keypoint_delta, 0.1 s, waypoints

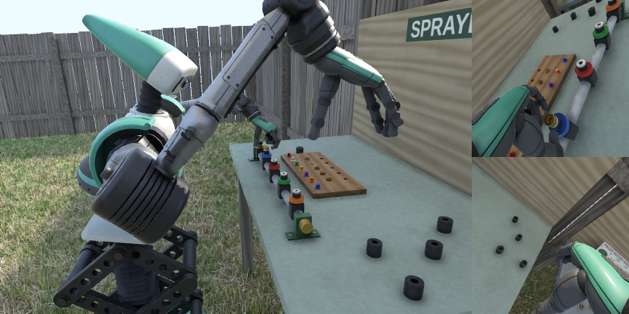R 179 129 516, 1 100 0, 99 -1 11, 96, tips 15 -12 123, 21 106 124, 4 106 125, -13 107 122, -28 104 102. L 107 378 1249, 1 100 -5, -86 3 50, 24, tips 17 -20 106, 17 -74 108, 6 -43 74, -10 -40 65, -21 -39 58. Base. Camera 485, -1 31 95, 100 5 0

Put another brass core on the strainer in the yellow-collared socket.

R501500500499499500499501500t500500500i500500500 L507477504496501503504501498t500500501i499500499m500499499r500500501l500500500 B500499500
